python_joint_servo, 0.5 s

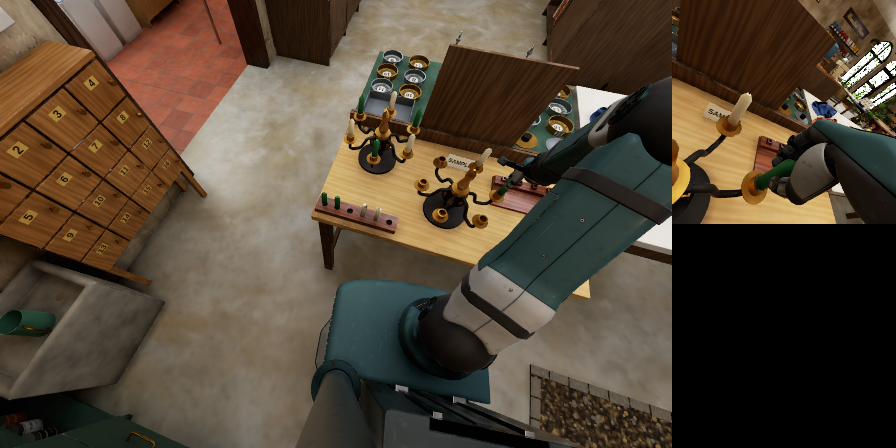R joints 30 34 113 -4 4, 549 -267 212, 2 4 -100, 83 -55 -1, 11, tips 14 34 124, 24 59 125, 6 61 124. Torso joints 736. Base. Camera 0 184 886, 43 8 -90, 17 -98 0
arm.servo_j([0.531, 0.599, 1.976, -0.075, 0.071])
arm.gripper.move(0.011)
arm.move_thumb(0.014, 0.034, 0.124)
arm.move_index(0.024, 0.059, 0.125)
arm.move_middle(0.006, 0.061, 0.124)
torso.move(0.736)
base.move(0.000, 0.000, 0.000)

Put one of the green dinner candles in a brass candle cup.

arm.servo_j([0.529, 0.626, 1.975, -0.100, 0.072])
arm.gripper.move(0.000)
arm.move_thumb(0.017, 0.049, 0.119)
arm.move_index(0.022, 0.051, 0.122)
arm.move_middle(0.006, 0.055, 0.122)
